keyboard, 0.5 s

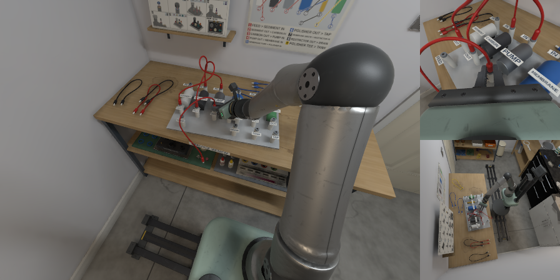R 30 526 576, -57 54 63, 75 1 67, 14. Base. Camera 1423, 0 80 59, 100 0 0

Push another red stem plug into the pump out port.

> x13
